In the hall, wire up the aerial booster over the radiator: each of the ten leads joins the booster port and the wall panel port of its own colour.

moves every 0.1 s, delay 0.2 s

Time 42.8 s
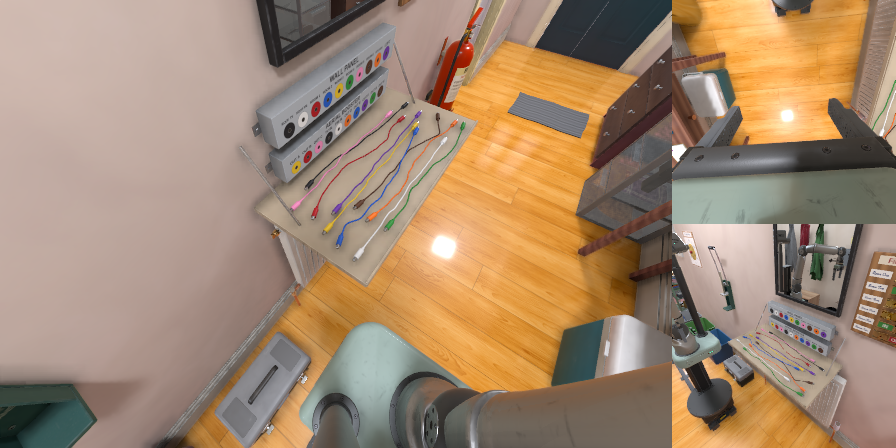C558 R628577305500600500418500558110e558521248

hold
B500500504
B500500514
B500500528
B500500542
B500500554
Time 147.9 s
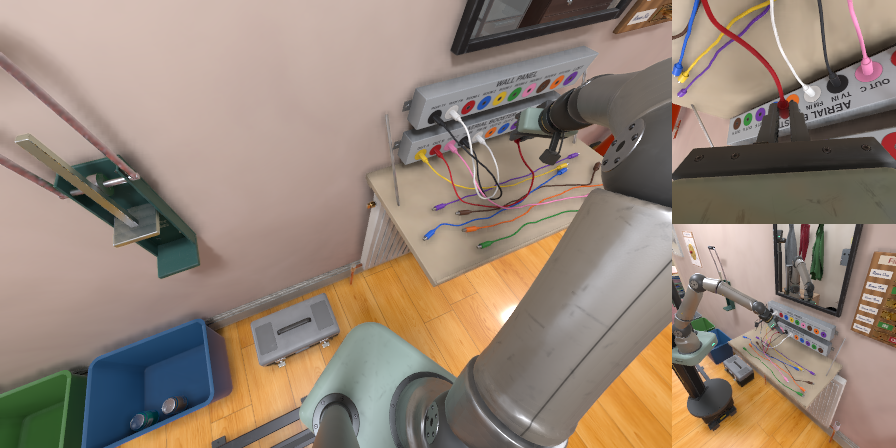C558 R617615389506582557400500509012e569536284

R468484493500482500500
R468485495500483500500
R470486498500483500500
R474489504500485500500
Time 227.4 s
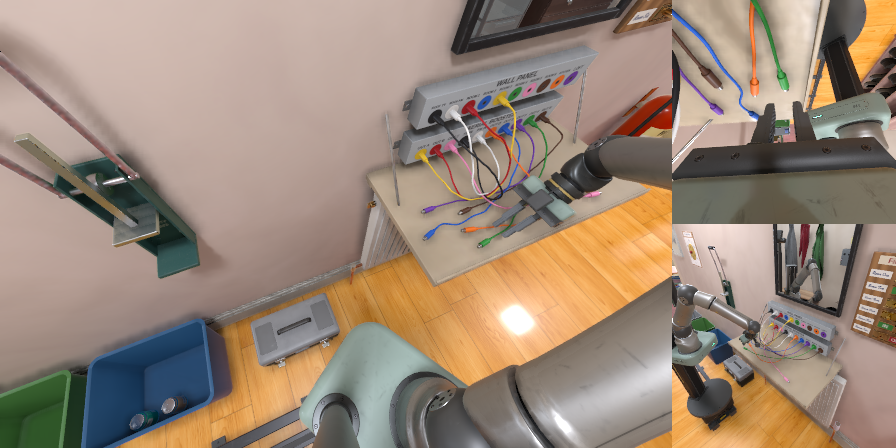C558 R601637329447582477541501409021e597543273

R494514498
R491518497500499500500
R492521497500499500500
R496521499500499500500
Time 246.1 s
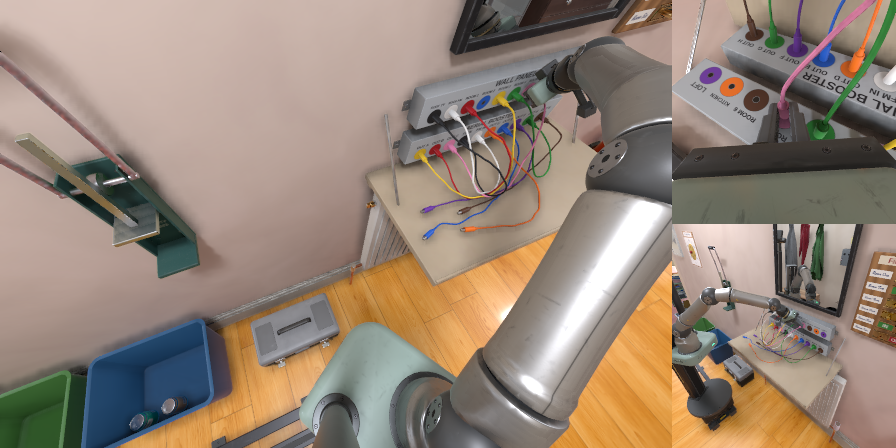C558 R635604421523568570425558468012e584554298

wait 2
R495500505
R500500500
R500499499
hold
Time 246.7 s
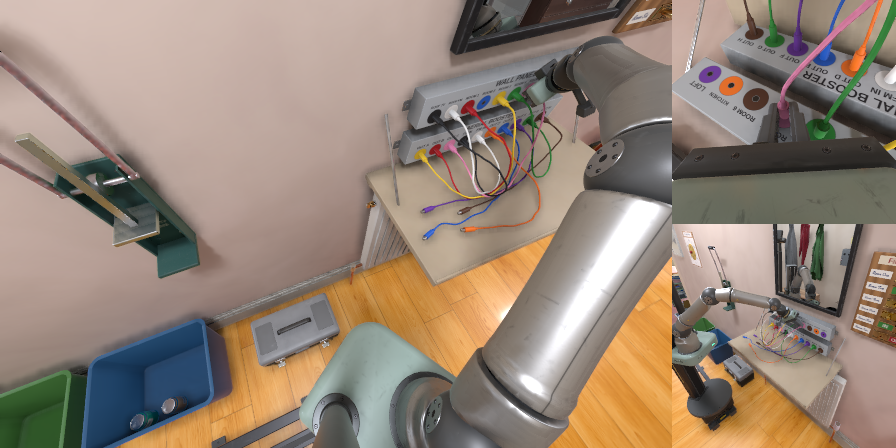C558 R635604420522568570425558468012e585553297

hold
R499499499500499501510
R499499499500500501509
R500499499500500500500
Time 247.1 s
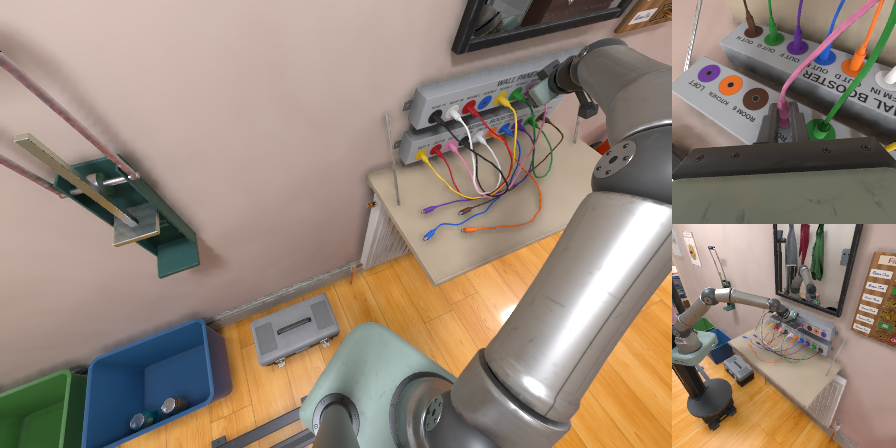C558 R635604420521567571425557468019e586553297

hold
R499498498500499500500
R495492493500498501500
R490487485499495503500
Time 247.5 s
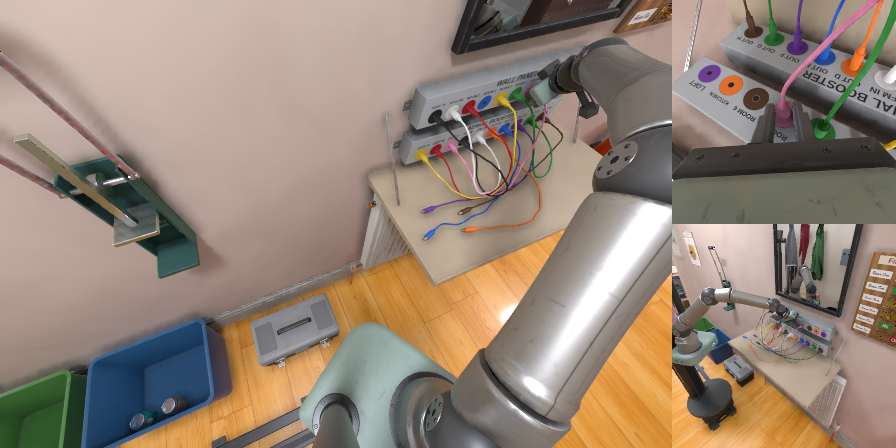C558 R635604420520567571425557467021e586553296

R486484478498492504500
R483487472497489505500
R480491467495486507500
R480496464495484507500
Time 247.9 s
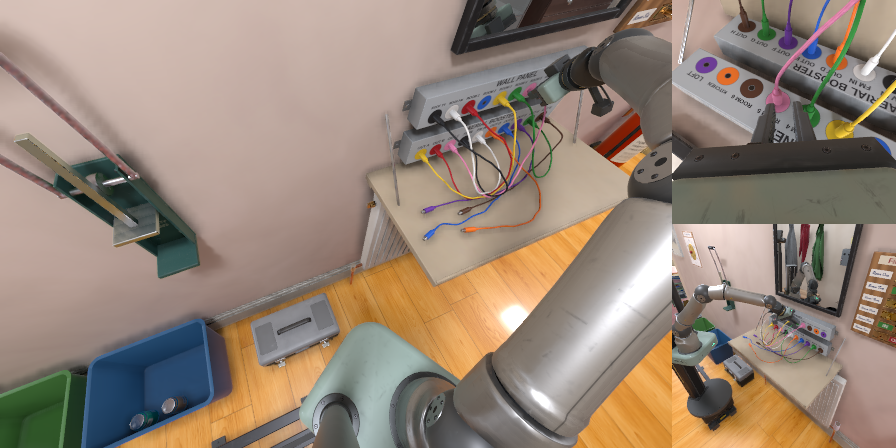C558 R629598410509570571426552458021e588546287

R480501463495483507500
R480504463494483507500
R482507463494483507500e507495482
R482510462494483506500
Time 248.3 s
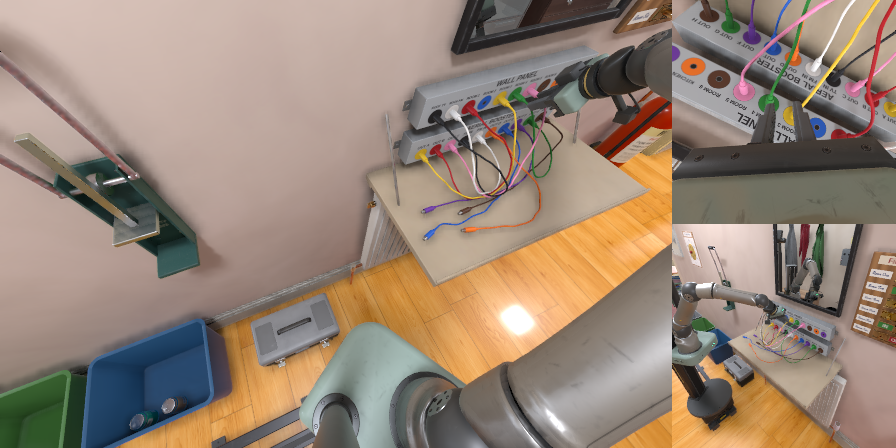C558 R621598394485575564434541437021e593541275

R482513462493483506500
R483514462493483506500
R483516461493483506500
R483517461493483506500
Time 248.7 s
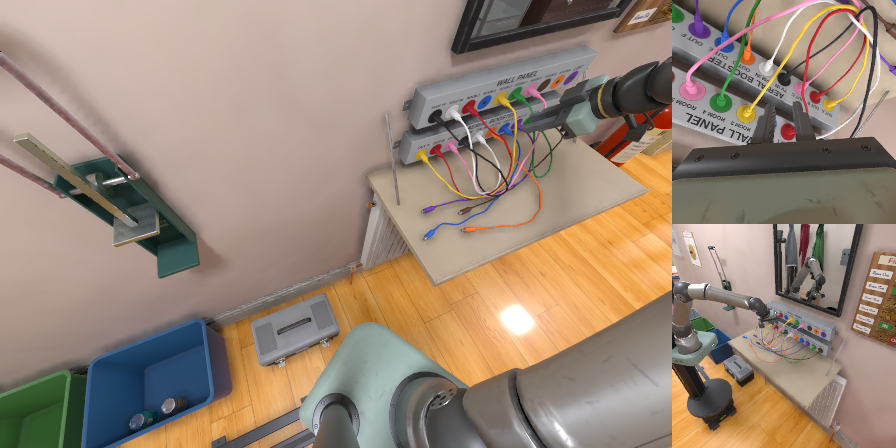C558 R613602378464578551450529419021e595539268

R483519462493483505500
R483521462493483505500
R483523461493483505500
R484525462492484505500
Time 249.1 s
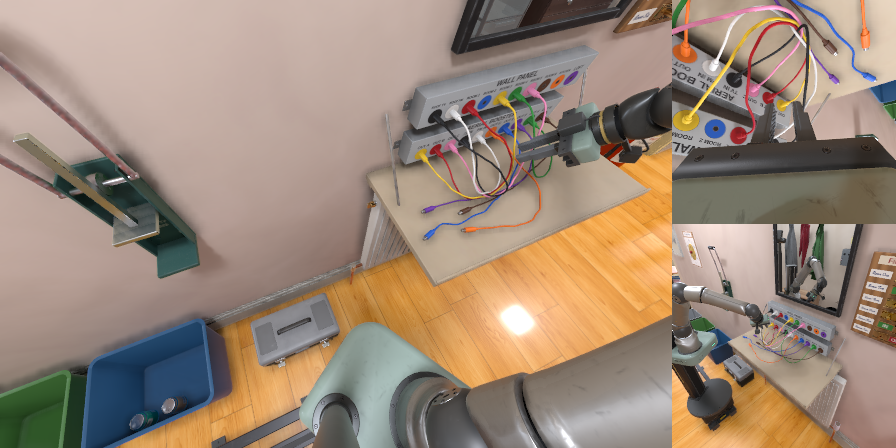C558 R606610361447579531471518406021e598539264

R483527464492484504500
R484527468493485503500
R486526473494487503500
R489523480495490502500
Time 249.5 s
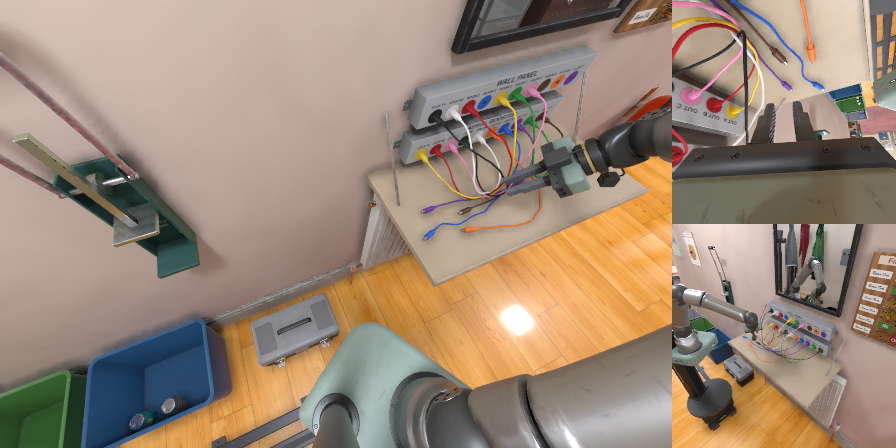C558 R599622345438578509493506400021e601541264

R492519488496494501500
R495512493498497501500
R498505497
hold
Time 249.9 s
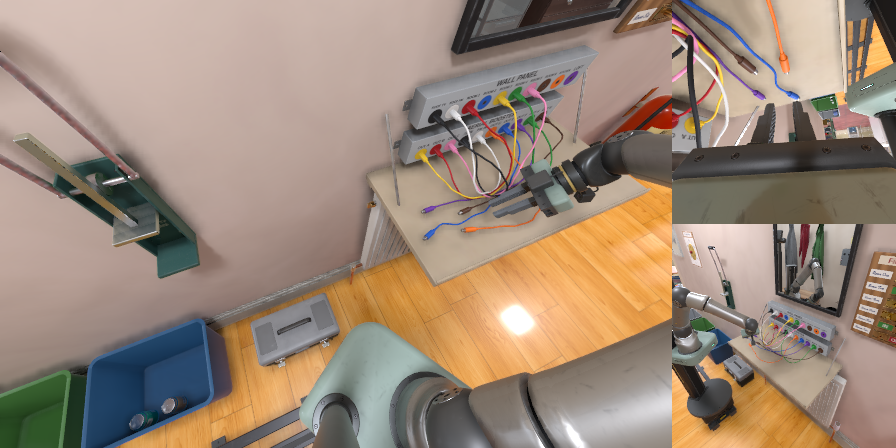C558 R595630339435576498504501400021e603543265

hold
hold
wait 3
R501499501
hold
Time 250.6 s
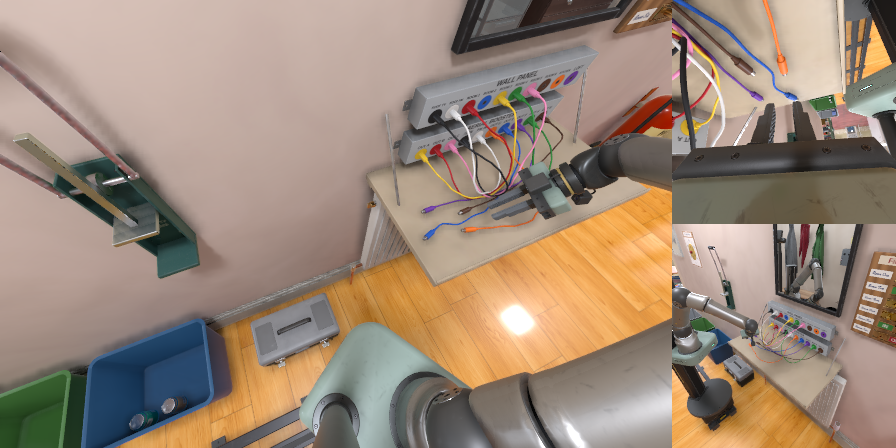C558 R595630338435576498504501400021e603543265

R500500500
hold
R499502500
R498508500
R496515500
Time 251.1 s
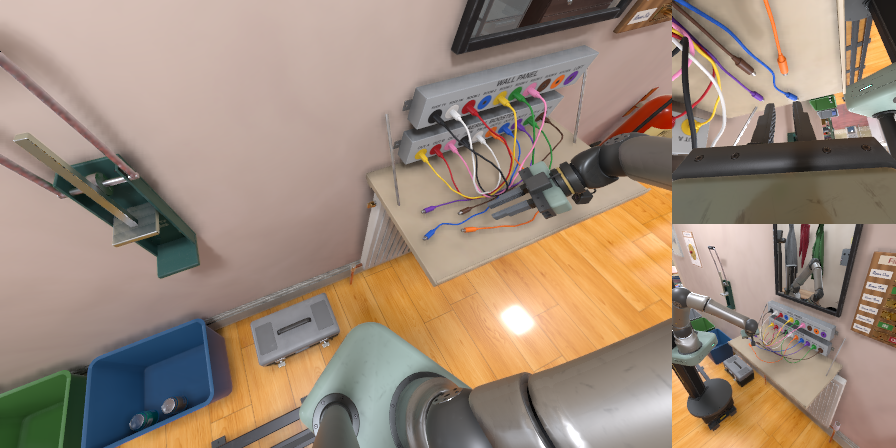C558 R595630339435576498504501400021e603543266

R493524500500501500500
R490531500
R491533499500501500500
R494530500
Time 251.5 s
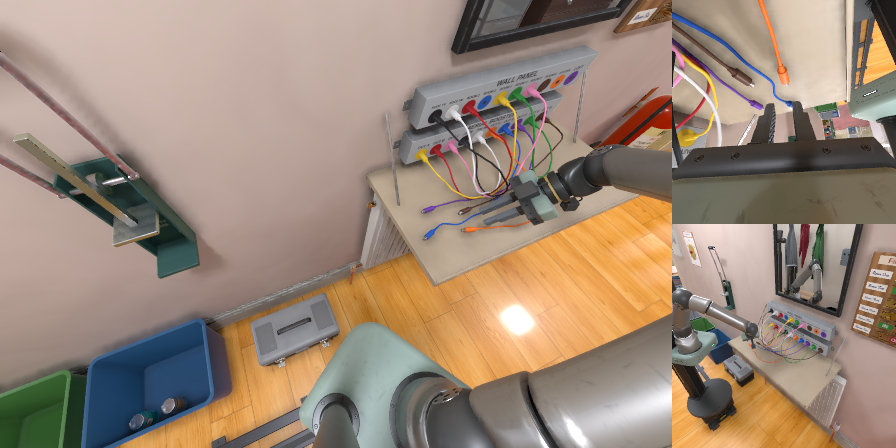C558 R592640339435576499503500400021e605546268

R498522500
R499515500
R500507499
R500502500
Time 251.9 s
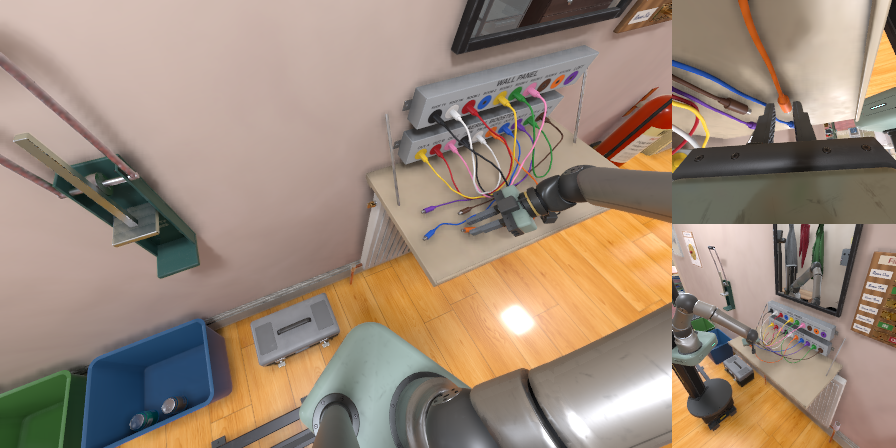C558 R590651338435576499502500400021e609550270

R500501500500500499479
hold
hold
hold
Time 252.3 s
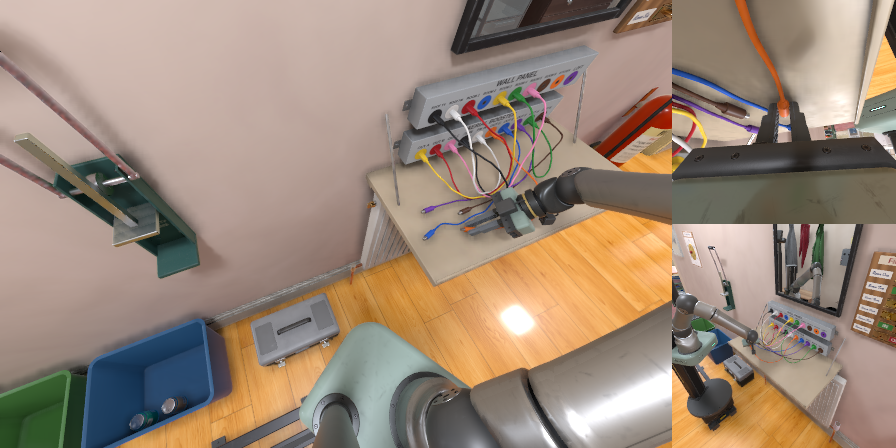C558 R590651338436577499502500400013e609550271

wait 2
R506498498501502500500
R513494494502503500500
R519488487503503499500
R523484483504504498500
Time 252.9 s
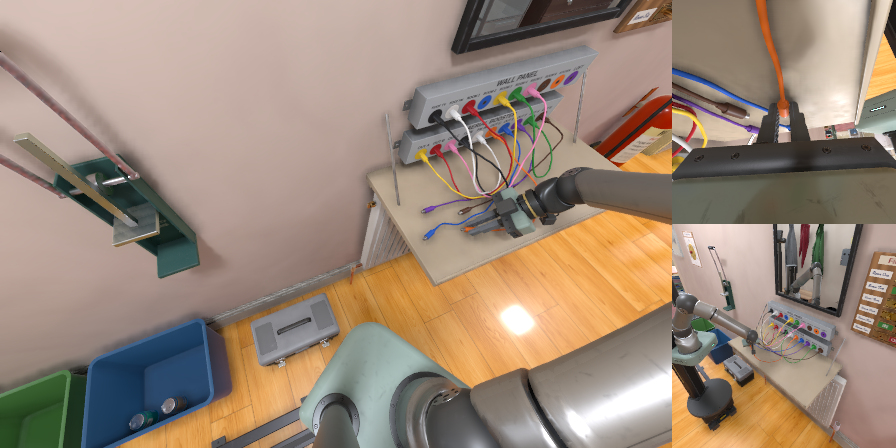C558 R592650337436577500501501400013e609549268

R530480480506507498500
R535478479508509498500
R539478483510511497500
R541479488510512496500
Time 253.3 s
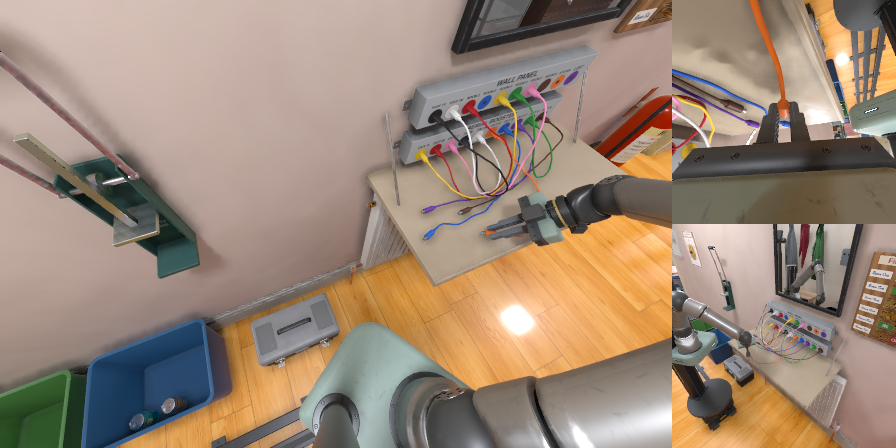C558 R604643330438578512492509401013e607543255

R541482495511513496500
R539484503511513495500
R537486511511513495500e499498490
R536488517511513495500
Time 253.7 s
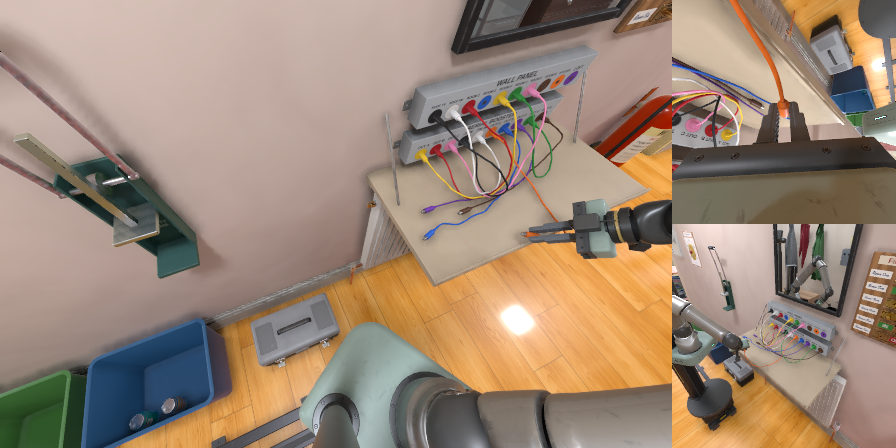C558 R621634326447577535475526407013e606539245

R534489523511513495500
R533489528511513494500
R530488533511513494500
R528488537511513493500
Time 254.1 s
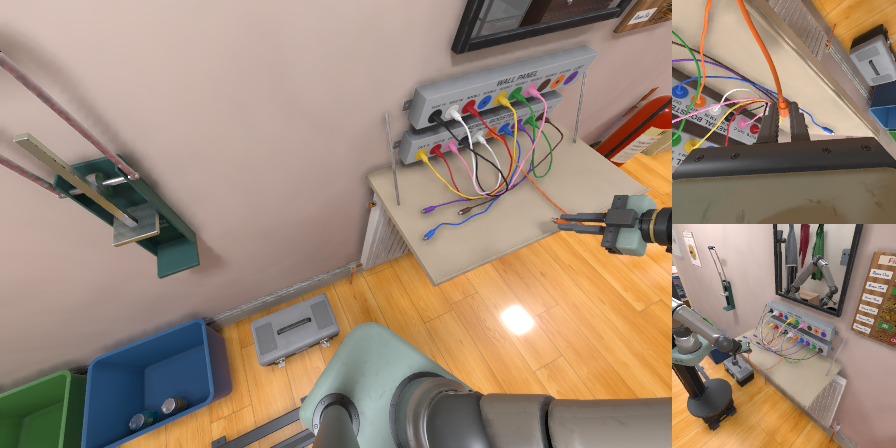C558 R637629335462573557460543419012e608541243

R527488542511513493500
R525487546511513493500
R523487548510512492500
R520486549510511492500
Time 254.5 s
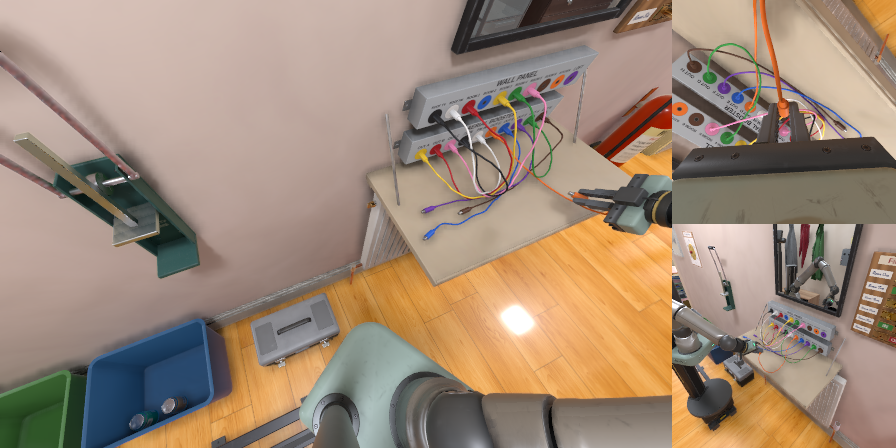C558 R649623352481565574451559436012e611544245

R518486550509511492500
R516486550508511492500
R512486551508510492500
R511486551508510492500
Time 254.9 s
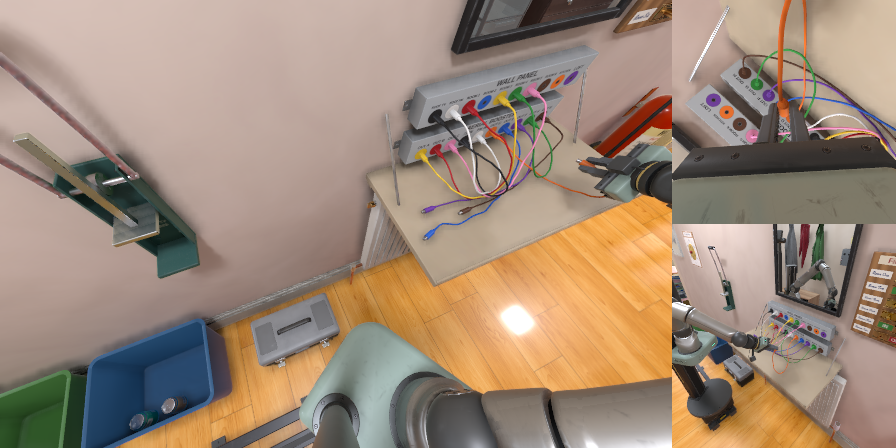C558 R658617373502555584449572453012e615549254

R510485551507510492500
R507485551506509492500
R504485550505508492500
R503486549505508492500
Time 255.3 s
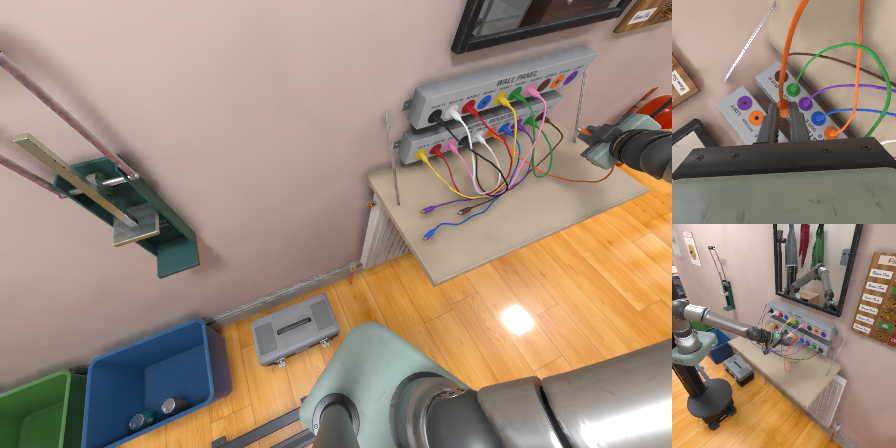C558 R663611395520544587453582469012e615556268

R500488543504507493500
R498491536503506494500
R496494526503505496500
R495498519502503497500
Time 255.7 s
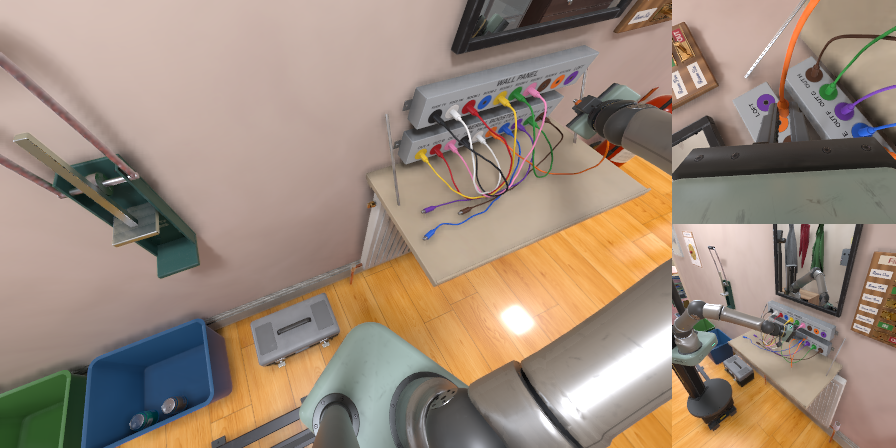C558 R664605414534536587459589479012e608560285

R498498509
hold
hold
hold
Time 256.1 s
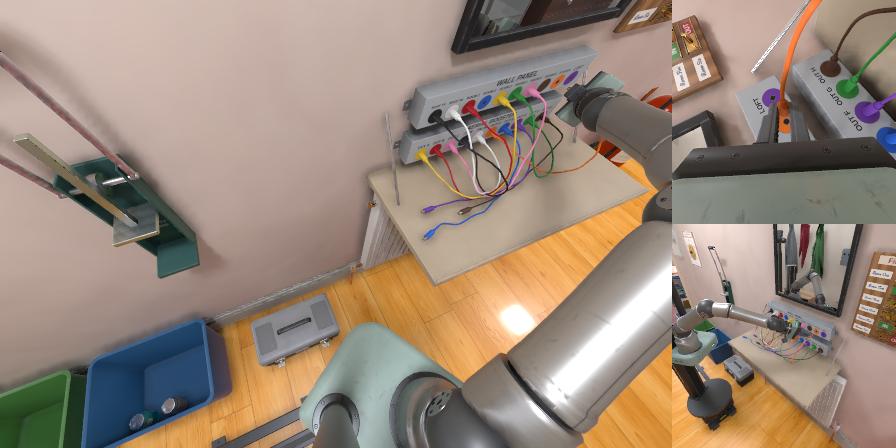C558 R663604421538533586461591483012e605562290

hold
hold
R498501504
R496502509
R494502512
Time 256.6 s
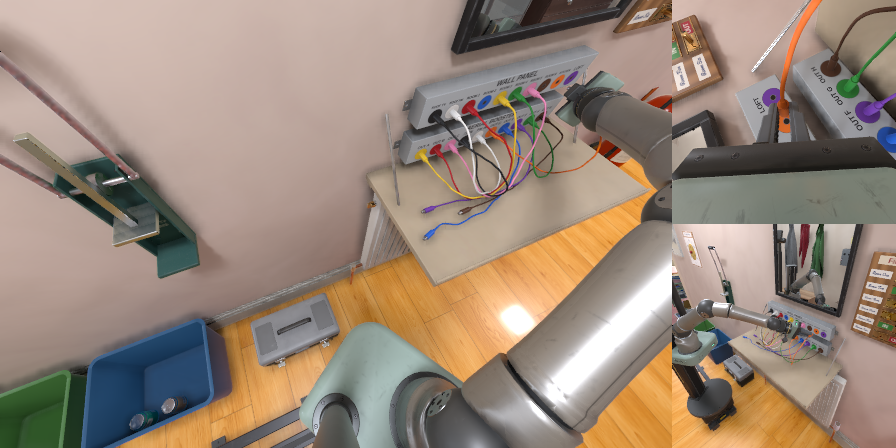C558 R663604421538533586461591483012e604562291

R495500512
R496499511
R496500509
R497500507
